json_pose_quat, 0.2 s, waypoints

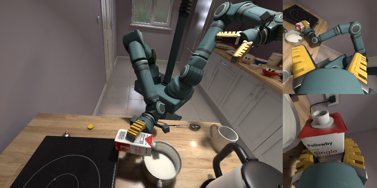R 617 250 124, 97 26 -3, 5 -7 100, 52. L 239 315 409, 61 -65 -45, -56 -76 33, 87. Camera 807 422 511, -63 -52 -58, -69 72 10
{"right": {"position": [0.617, 0.250, 0.124], "rotation": [0.400, 0.461, 0.551, 0.570], "gripper": 0.052}, "left": {"position": [0.239, 0.315, 0.409], "rotation": [0.293, 0.833, -0.183, 0.433], "gripper": 0.087}}

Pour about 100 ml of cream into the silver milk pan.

{"right": {"position": [0.616, 0.251, 0.129], "rotation": [0.438, 0.424, 0.564, 0.558], "gripper": 0.043}}
